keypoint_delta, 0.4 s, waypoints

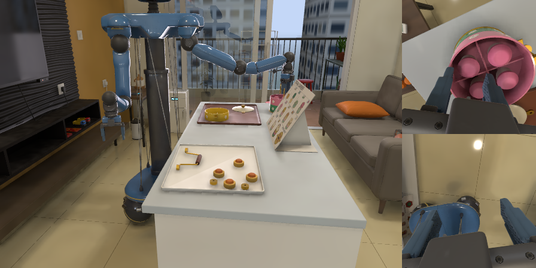R -489 573 1552, 1 100 -5, -98 0 -18, 94. L 565 413 1983, -1 100 0, -65 -1 -76, 47. Base. Camera 1361, 0 34 94, 100 1 0

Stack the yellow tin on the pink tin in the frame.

R500500500 L500500500477499545523499455 B500500500
